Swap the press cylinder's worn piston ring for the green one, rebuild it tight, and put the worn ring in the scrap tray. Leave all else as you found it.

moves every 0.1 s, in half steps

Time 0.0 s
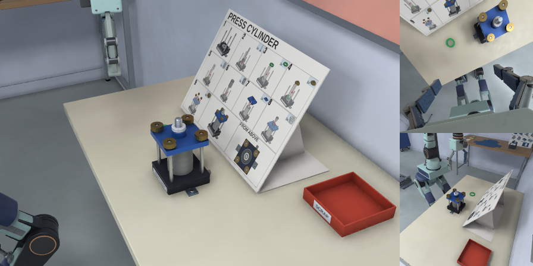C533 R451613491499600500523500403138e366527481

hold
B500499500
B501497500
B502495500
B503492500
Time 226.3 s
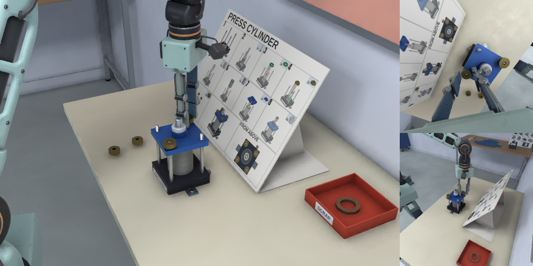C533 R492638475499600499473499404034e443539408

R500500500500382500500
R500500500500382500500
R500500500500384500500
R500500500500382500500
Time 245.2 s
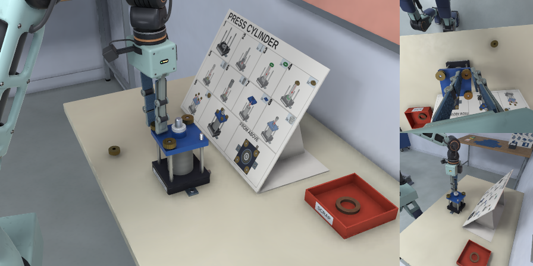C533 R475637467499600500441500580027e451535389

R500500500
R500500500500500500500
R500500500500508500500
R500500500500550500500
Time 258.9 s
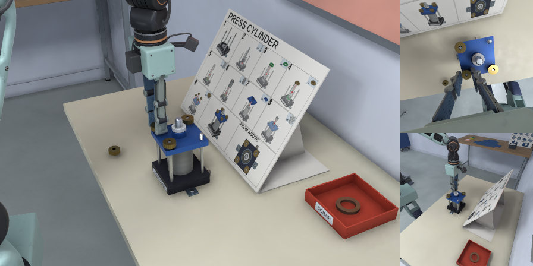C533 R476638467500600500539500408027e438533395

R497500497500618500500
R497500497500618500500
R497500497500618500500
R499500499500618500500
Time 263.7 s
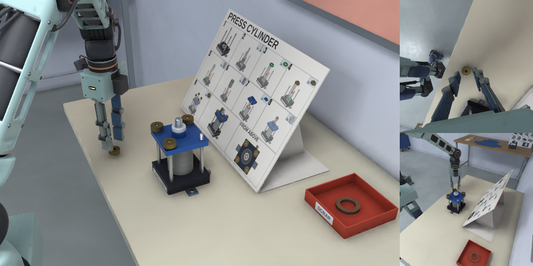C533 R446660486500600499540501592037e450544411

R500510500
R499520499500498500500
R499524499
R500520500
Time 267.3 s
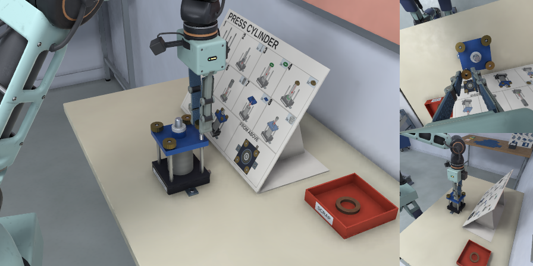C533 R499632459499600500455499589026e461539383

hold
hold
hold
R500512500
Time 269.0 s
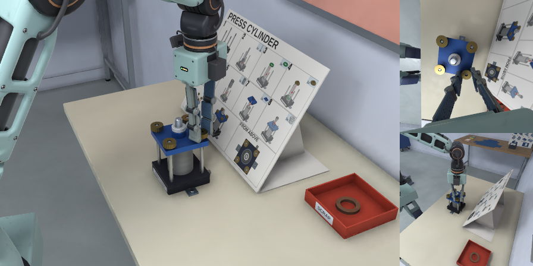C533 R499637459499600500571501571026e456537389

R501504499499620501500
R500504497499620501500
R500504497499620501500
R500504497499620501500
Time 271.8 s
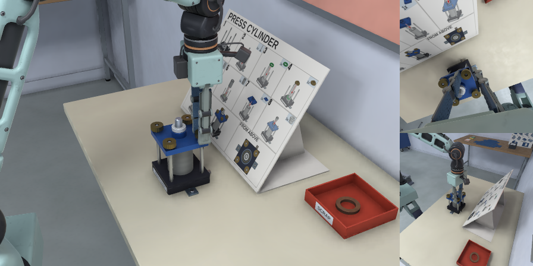C533 R499638459498600500538501408034e448536395

R500500500500382500500
R500500500500382500500
R500500500500382500500
R499500501500382500500
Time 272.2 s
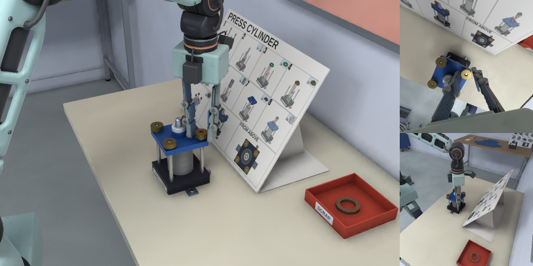C533 R499638459499600500596501472034e451536393

R500500500500384500500
R500500500501382501500
R500500500501382501500
R500498500500382500500
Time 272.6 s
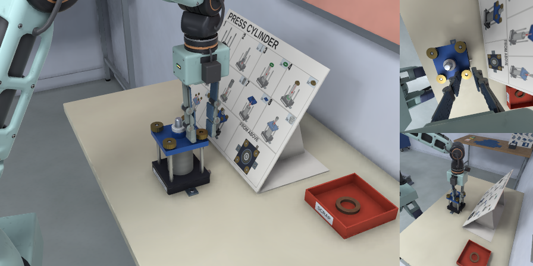C533 R499637459498600500582502558034e455537390

R500498500500384500500
R500500500501382499500
R500500500503382500500
R500500500500384500500
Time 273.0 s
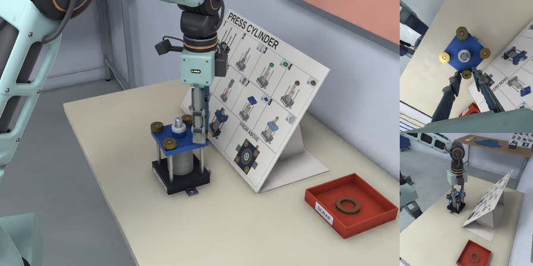C533 R499637459499600500507500600034e458538387

R500500500500390500466
R500500500500432500500
R500500500500476500500
hold
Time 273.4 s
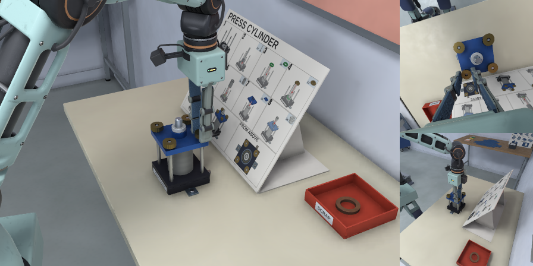C533 R499637459499600500455500590027e461540385

hold
hold
R500500500500508500500
R500500500500550500500
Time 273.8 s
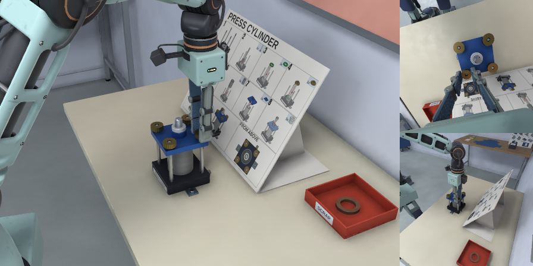C533 R499637459499600500457500590027e461540385

R500500500500594500500
R501500499500614500500
R501500499500618500500
R501500499499618501500
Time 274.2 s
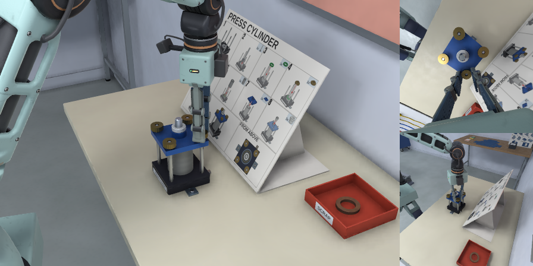C533 R499637459499600500534500594027e457538388

R501500499499618501500
R501500499497616500500
R500500497497616500500
R500500497497618500500
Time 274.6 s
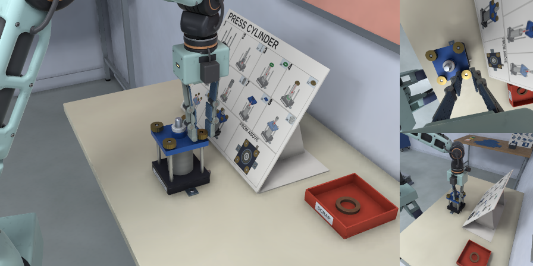C533 R499637459499600500590501543027e453537391

R500500497499618501500
R500500497499618501500
R500500497499620501500
R500500497499618501500
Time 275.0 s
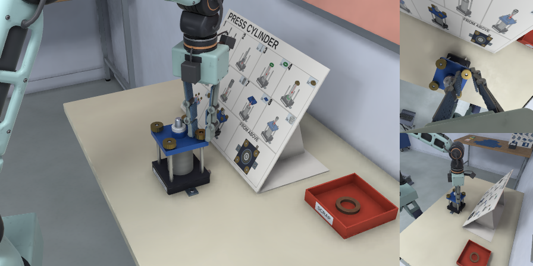C533 R499637459499600500584501446027e449536394

R500500497499616501500
R500500497499618501500
R500500497499618501500
R500500497499616501500
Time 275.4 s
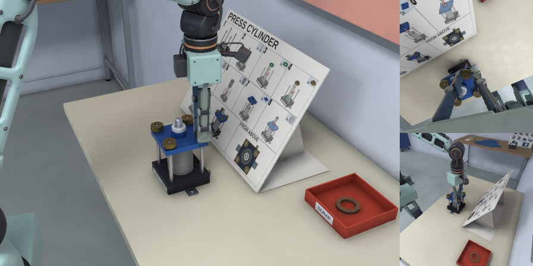C533 R499638459499600500511500401027e447536396

R500500497499618501500
R499500499497618500500
R499500499497616500500
R499500499497618500500
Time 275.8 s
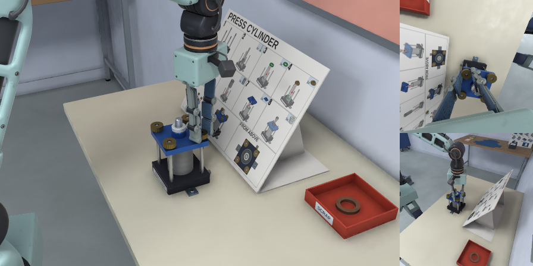C533 R499638459499600500429499429027e444536399

R501500499499610501500
R501500499499568501500
R501500499499524501500
hold
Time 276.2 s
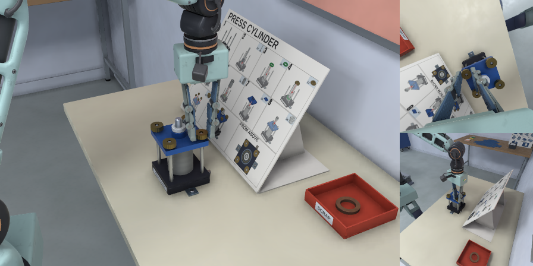C533 R499638459499600500403499475027e443536400

hold
R500500500500498500510
R500500500500498500507
R500500500
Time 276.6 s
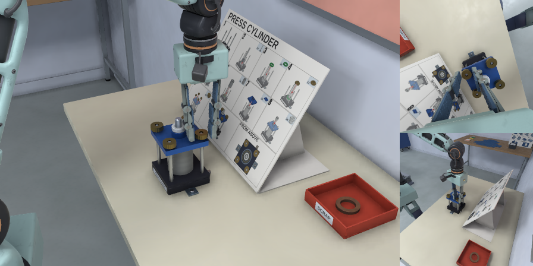C533 R499638459499600500403499474034e442536400

R500500500499500501500
R500500500499492501500
R500500500500450500500
R500500500500406500500
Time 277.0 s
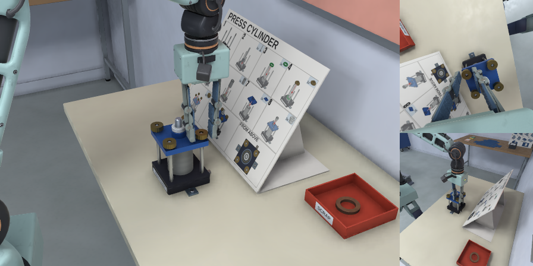C533 R500638459499600499406498467034e443536400

R499500501500386500500
R500500500500382500500
R500500500501384501500
R500500500501384501500
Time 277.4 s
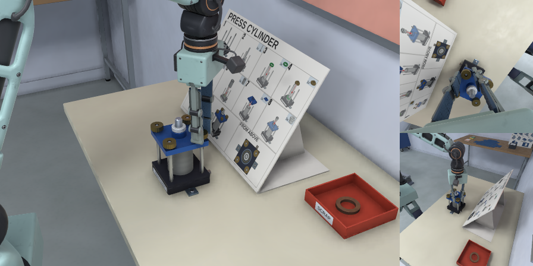C533 R499638459499600499473499404034e446536397

R500500500500382500500
R500500500500382500500
R500500500501384501500
R500500500501382501500
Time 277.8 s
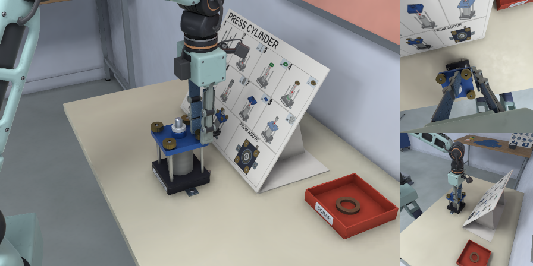C533 R499638459499600500557500418034e449536395

R500500500500380500500
R500500500500382500500
R500500500500384500500
R500500500500384500500
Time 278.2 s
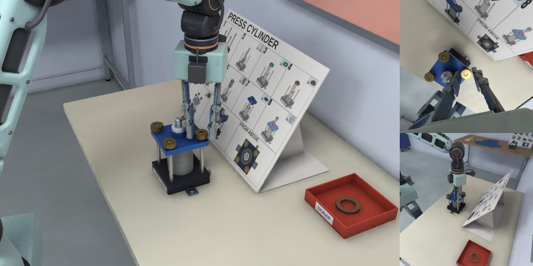C533 R499637459499600499600501493034e452537393

R500502500501382501500
R500500500501382501500
R500500500501382499500e521506481
R500500500501382499500
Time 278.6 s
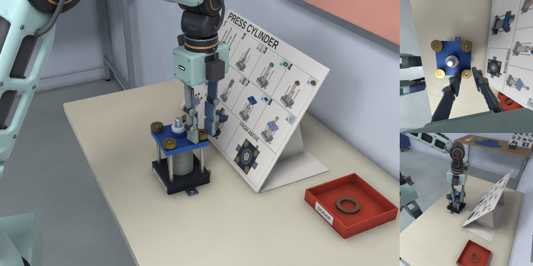C533 R499637459498600500575502566034e456538389

R501500499500384500500
R500500500501382501500
R499500501501382501500
R500500500500390500466
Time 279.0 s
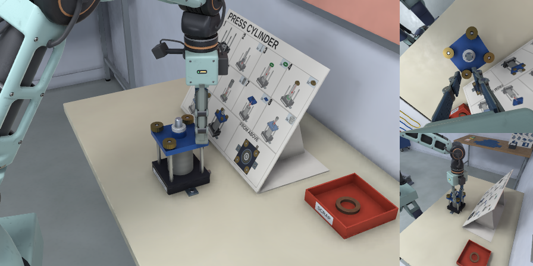C533 R499637459498600500485500599034e460539386

R500500500500432500500
R500500500500476500500
hold
R500500500500500500500
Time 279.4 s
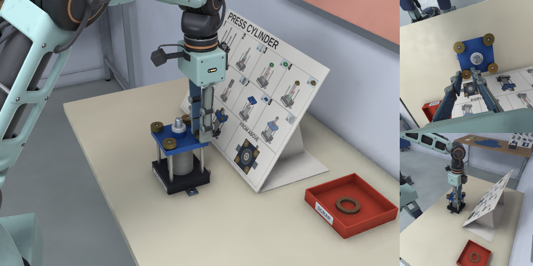C533 R499637459499600500455499589027e462540384

hold
R500500497500508500500
R500500497500550500500
R500500497500594500500
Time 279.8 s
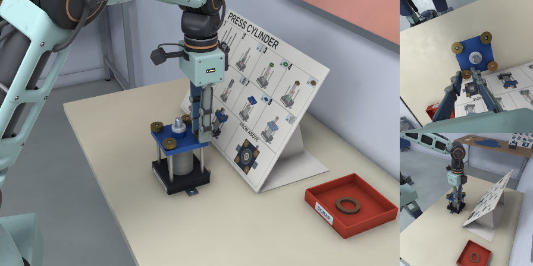C533 R499637459499600500470500595026e461540385

R499502499500614500500
R500502497500620500500
R500502497499622501500
R500502497497620500500
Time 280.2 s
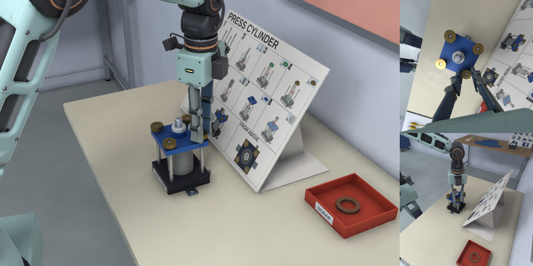C533 R499637459498600500554500584026e456538388

R500502497497620500500
R500502497497618500500
R500502497499618501500
R500502497499618501500
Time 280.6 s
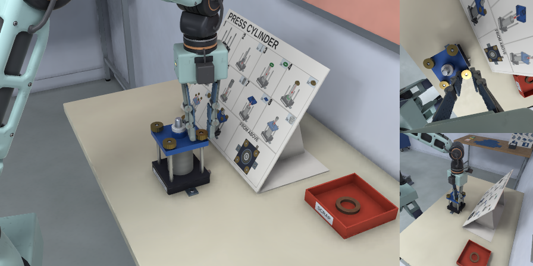C533 R499638459499600500599501511026e452537391

R500500497499618501500
R500500497499620501500
R500500497499620501500
R501500499499618501500
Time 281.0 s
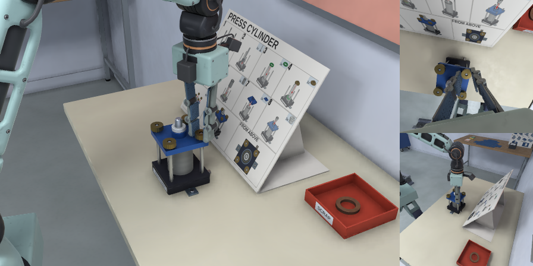C533 R499638459499600500578501438026e449536394

R500500497499618501500
R500500497499618501500
R500500497500620500500
R500500497500620500500
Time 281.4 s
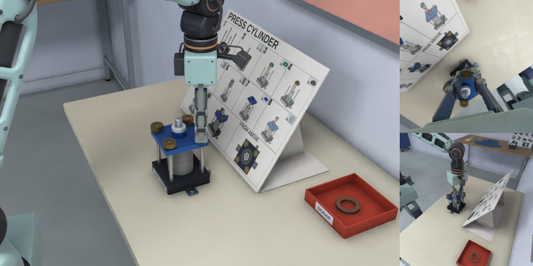C533 R499638459499600500489500401026e446536397

R500500497500618500500
R500500497499616501500
R501500499499618501500
R501500499497610500510
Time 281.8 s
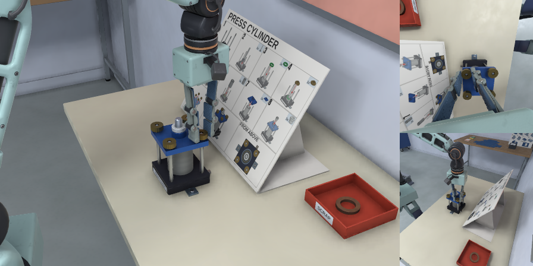C533 R499638459499600500416499446026e444536399

R501500499497568500507
R501500499499524501500
R499500501500504500500
R499500501500492500500
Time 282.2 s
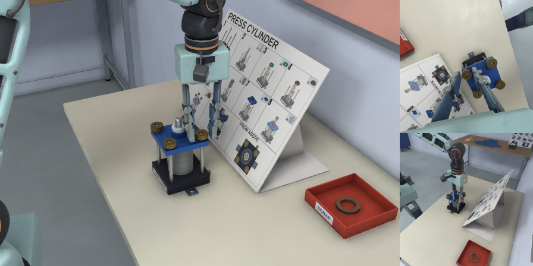C533 R500638459499600499403498475034e443536400

R499500501500450500500
R500500500500406500500
R501500499500386500500
R501500499500380500500
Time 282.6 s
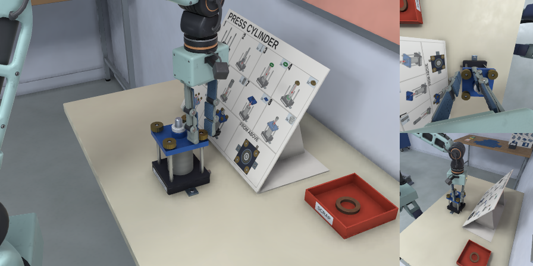C533 R499638459499600499434499425033e445536398

R500500500501382501500
R500500500501382501500
R500500500500382500500
R500500500500382500500
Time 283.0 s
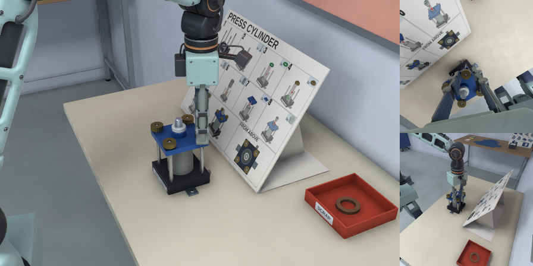C533 R500638459498600499506500400033e447536396

R499500501500384500500
R500500500500382500500
R500500500501382501500
R500500500501384501500
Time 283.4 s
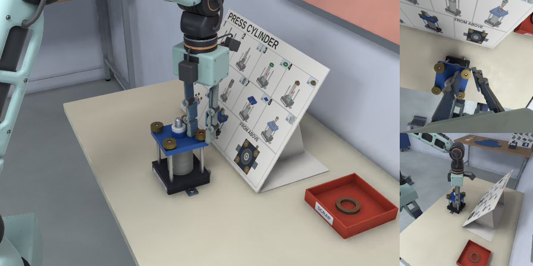C533 R499638459499600499588501452033e450536394

R500500500500384500500
R500502500500380500500
R500502500501382501500
R500500500501384501500
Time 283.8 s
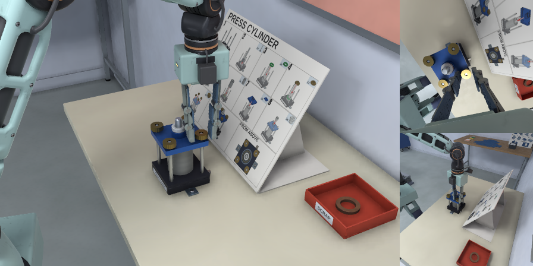C533 R499638459498600500593502538033e454537391

R500498500501382499500
R500500500501382499500
R500500500500384500500
R500500500500382500500
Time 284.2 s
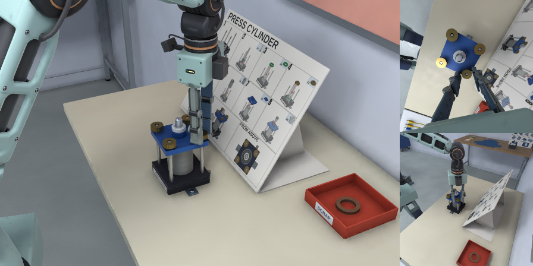C533 R499638459499600500529501596034e457538388

R500500500501382501500
R499500499501390501500
R500500500500432500500e520508485
hold
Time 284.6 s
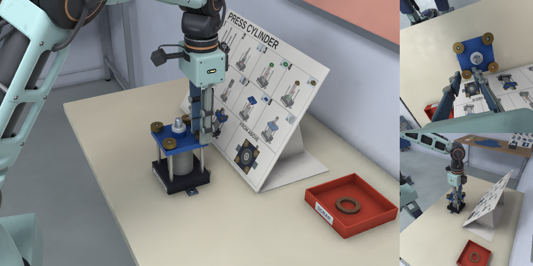C533 R499637459498600500456500590034e462540384

R501502501500498500500
hold
R500500500500500500467
hold
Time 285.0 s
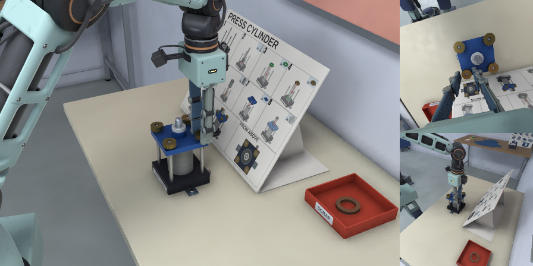C533 R499638459498600500455500589032e462540384

hold
hold
hold
hold
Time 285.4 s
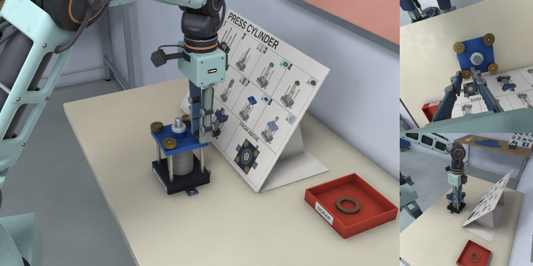C533 R499637459498600500455499589027e462540384

R501500499500508500500
R501500499500550500500
R501500499500594500500
R501500499500616500500
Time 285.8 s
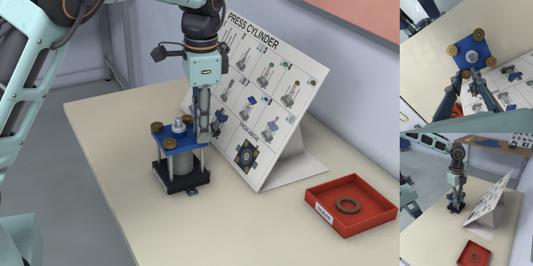C533 R499638459498600500490500600026e460539386

R501500499500618500500
R500500497499618499500
R500500497497618500500
R500500497497618500500
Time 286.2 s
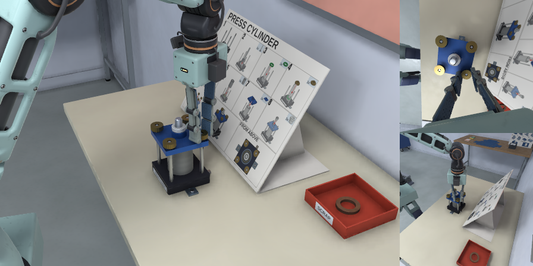C533 R499638459499600500571501570026e455537389

R500500497497618500500
R500500497499618501500
R500500497499618501500
R500500497499618501500
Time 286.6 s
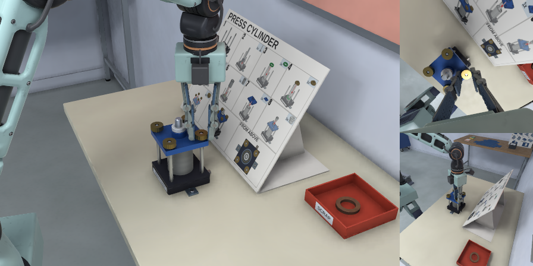C533 R499638459499600500600501500026e451536392

R500500497499620501500
R500500497499620501500
R500500497499618501500
R500500497499618501500
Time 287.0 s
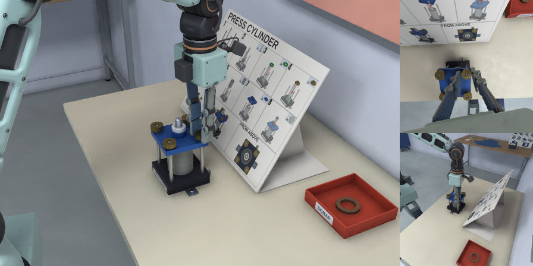C533 R499638459499600500553500415026e448536395

R500500497499618501500
R500500497499618501500
R500500497499618501500
R500500497500618500500
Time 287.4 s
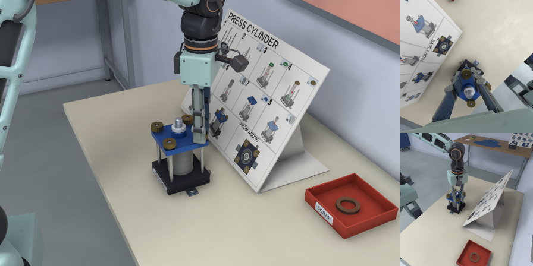C533 R499638459498600500467499406026e446536397

R500500497499618499500
R500500497497618500500
R501500499499618501500
R501500499499618501500
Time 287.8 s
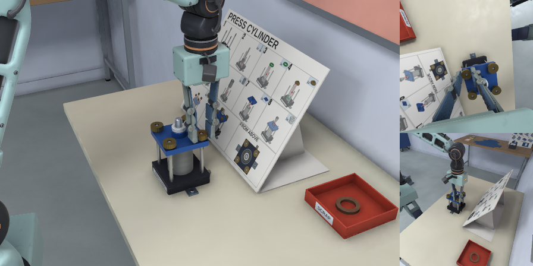C533 R499638459498600500406498466027e443536400

R500500500499612499500
R500500500499572499500
R501500501500526500500
hold
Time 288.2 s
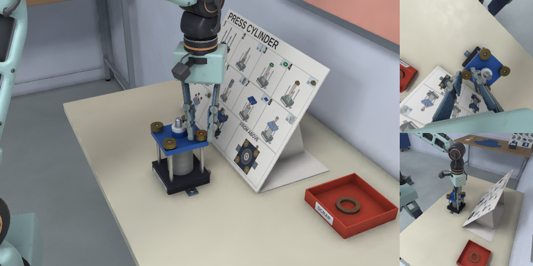C533 R499638459499600499402499518027e442536401

hold
R501500501500502500510
hold
hold
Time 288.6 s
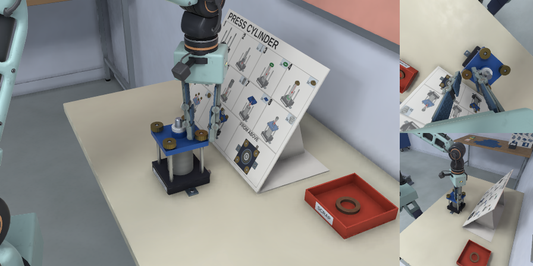C533 R500638459499600499402499519033e442536402

hold
R500490500500494500500
R500476500500484500500
R497456497500470500500
